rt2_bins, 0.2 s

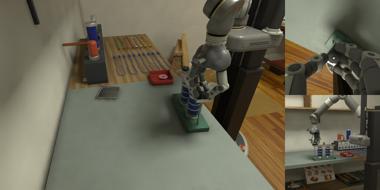R 437 425 189, -1 0 -100, 41 -91 0, 25, tips 0 -22 175, 30 14 176, 0 27 179, -30 14 176. Base. Camera 781 907 548, -19 -81 -56, -97 23 -1

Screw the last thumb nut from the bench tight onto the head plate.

0 128 128 127 128 127 43 238 128 128 128 128 128 128 128 128 128 128 128 128 128 128 128
